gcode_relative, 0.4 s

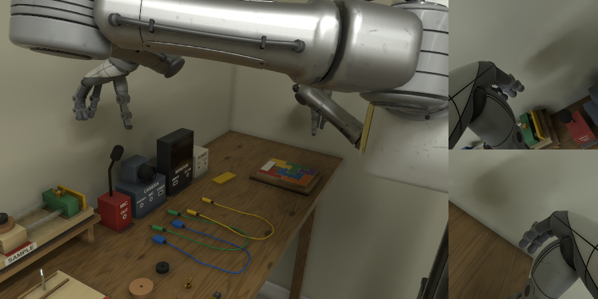R 329 -654 153, 0 1 -100, -7 -100 -1, 75, tips 11 5 134, 26 96 135, 6 97 136, -11 43 71. L 679 80 330, 0 0 -100, -100 0 0, 104, tips 9 10 133, 25 -112 135, 6 -113 135, -11 -113 131. Base. Camera 107 721 621, 37 -84 -40, -91 -42 6

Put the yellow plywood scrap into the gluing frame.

M2
